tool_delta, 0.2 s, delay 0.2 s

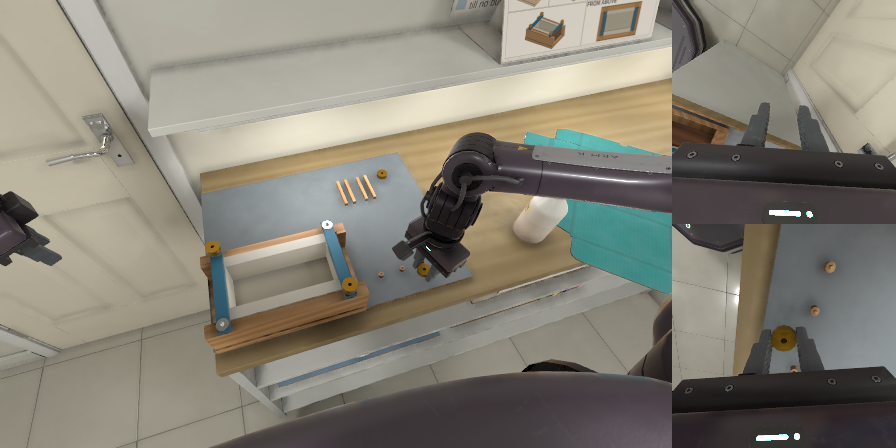R 184 604 323, 0 100 0, -57 0 82, 27. L -476 457 281, -4 99 16, -72 -14 68, 32. Base. Head -16 54. Camera 657, 0 81 59, 100 0 0

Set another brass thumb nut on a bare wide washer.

R500500496500500500496 L500500500 B500500500
